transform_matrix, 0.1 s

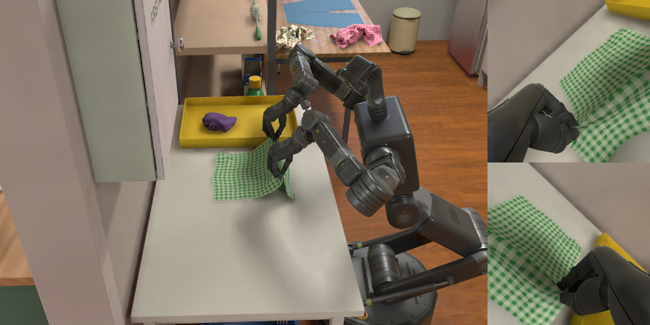R 452 8 977, 2 0 -100, 98 19 2, 0, tips 12 37 125, 24 47 125, 2 51 126, -13 47 121, -28 49 109. L 429 223 978, 1 0 -100, -100 -2 -1, 0, tips 15 -38 124, 19 -50 125, 4 -49 125, -12 -47 121, -28 -49 109. Base. Camera 431 1618 1976, 7 -82 -57, -100 -7 -2
right matrix: -0.188 0.982 0.016 0.452 0.982 0.188 0.003 0.008 0.000 0.016 -1.000 0.977; gripper: 0.000; thumb: 0.012 0.037 0.125; index: 0.024 0.047 0.125; middle: 0.002 0.051 0.126; ring: -0.013 0.047 0.121; little: -0.028 0.049 0.109
left matrix: 0.022 -1.000 0.011 0.429 -1.000 -0.022 -0.003 0.223 0.003 -0.011 -1.000 0.978; gripper: 0.000; thumb: 0.015 -0.038 0.124; index: 0.019 -0.050 0.125; middle: 0.004 -0.049 0.125; ring: -0.012 -0.047 0.121; little: -0.028 -0.049 0.109
base: 0.000 0.000 0.000

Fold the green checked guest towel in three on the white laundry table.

right matrix: -0.189 0.982 0.014 0.456 0.982 0.189 0.002 0.008 0.000 0.014 -1.000 1.037; thumb: 0.019 0.068 0.111; index: 0.019 0.034 0.118; middle: 0.004 0.041 0.121; ring: -0.013 0.046 0.121
left matrix: 0.014 -1.000 0.010 0.434 -1.000 -0.014 -0.004 0.225 0.004 -0.010 -1.000 1.037; thumb: 0.018 -0.067 0.111; index: 0.020 -0.033 0.117; middle: 0.005 -0.042 0.121; ring: -0.012 -0.048 0.121
